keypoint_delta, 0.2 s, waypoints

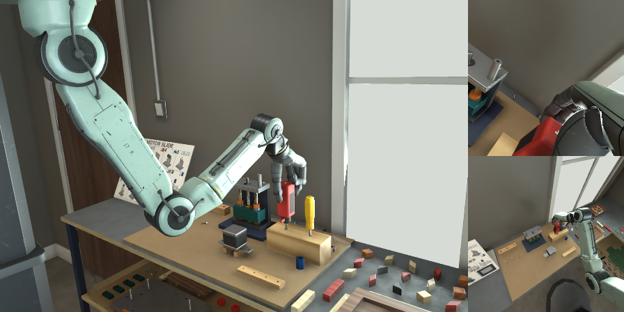R 139 437 1164, 0 100 0, 64 0 77, 57, tips 20 18 149, 30 94 150, 8 94 150, -14 49 80. Base. Camera 641, -1 26 97, 100 6 0

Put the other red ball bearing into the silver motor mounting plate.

R500495500497500497503500504t501501500i500500500m500500500r500500499
